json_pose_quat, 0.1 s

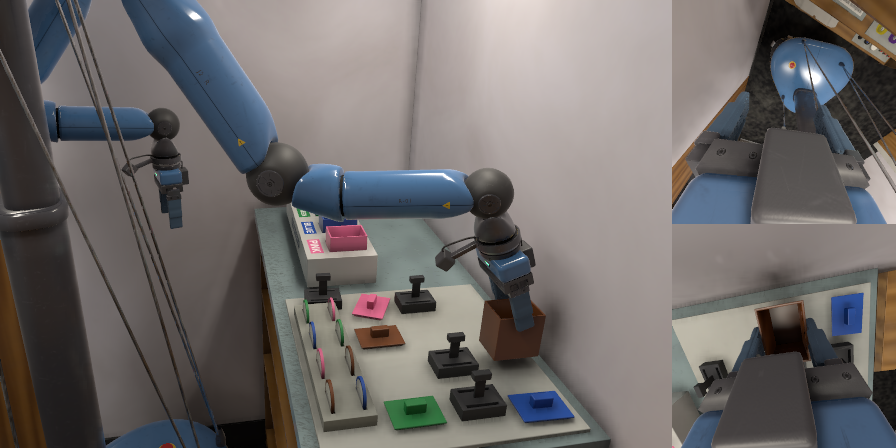R 578 -527 109, 33 -8 -94, -25 -97 0, 59. L 165 209 64, 0 0 -100, 0 -100 0, 94. Base. Camera -62 -1143 617, 41 82 -40, 90 -44 2
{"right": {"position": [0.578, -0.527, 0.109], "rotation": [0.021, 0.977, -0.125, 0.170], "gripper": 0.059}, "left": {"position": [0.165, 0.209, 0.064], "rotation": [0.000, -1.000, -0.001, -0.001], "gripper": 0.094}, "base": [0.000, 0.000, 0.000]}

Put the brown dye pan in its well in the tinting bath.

{"right": {"position": [0.576, -0.496, 0.158], "gripper": 0.049}}
